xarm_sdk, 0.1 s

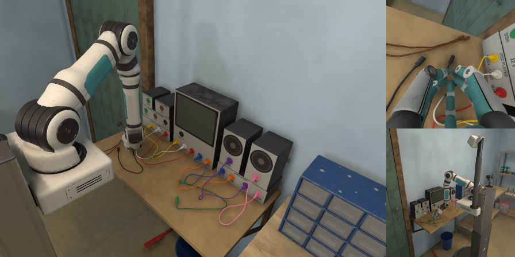R 488 292 56, 35 63 -69, 73 -64 -22, 15, tips 0 -15 147, 15 -5 147, 9 13 147, -9 13 147, -15 -5 147. Base. Camera -96 -623 853, 63 55 -55, 69 -72 7
arm.set_servo_cartesian([488.1, 292.0, 55.8, -162.6, -43.3, 36.5])
arm.set_gripper_position(83)
arm.move_thumb(0.0, -15.4, 146.7)
arm.move_index(15.1, -4.9, 146.9)
arm.move_middle(9.3, 12.6, 146.8)
arm.move_ring(-9.4, 13.0, 147.1)
arm.move_little(-14.8, -4.7, 146.7)
base.move(0.0, 0.0, 0.0)

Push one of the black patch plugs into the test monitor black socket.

arm.set_servo_cartesian([489.6, 294.9, 55.8, -162.6, -43.3, 36.5])
arm.move_thumb(0.0, -15.5, 146.7)
arm.move_index(15.2, -4.9, 146.9)
arm.move_middle(9.7, 12.9, 146.8)
arm.move_ring(-9.4, 13.1, 147.1)
arm.move_little(-14.9, -4.7, 146.7)
base.move(0.1, -0.1, 0.0)
